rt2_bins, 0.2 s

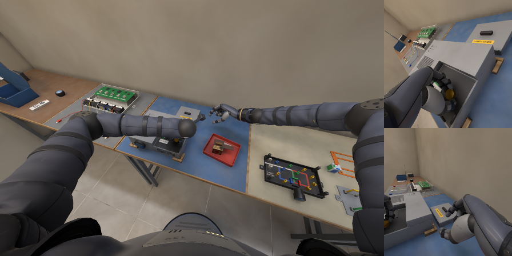R 618 -71 135, -7 71 -70, 83 43 36, 16, tips 15 25 125, 15 69 126, 7 43 74, -10 40 66, -21 39 60. L 499 113 81, 0 0 -100, -68 -74 0, 21, tips 15 -27 124, 24 -63 125, 7 -63 125, -10 -40 66, -22 -39 59. Base. Head 4 50. Camera 127 6 632, 64 5 -77, 7 -100 0

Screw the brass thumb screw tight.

0 128 128 128 128 128 128 212 128 128 128 128 128 128 128 128 128 128 128 128 128 128 128 128 128 128 128 128 128 246 128 120 126 128 132 127 128 131 127 128 128 126 129 128 126 128 128 128 128 128
